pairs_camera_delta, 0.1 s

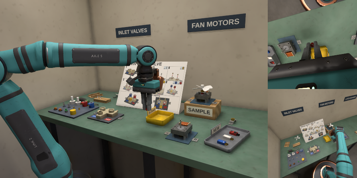R 57 80 879, 6 97 25, -81 -9 57, 12. Camera 411, -7 -97 -24

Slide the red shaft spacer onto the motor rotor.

position x=+66 y=+4 z=-33 rotation rx=-0.4 ry=+0.1 rz=-0.3 grip=-11
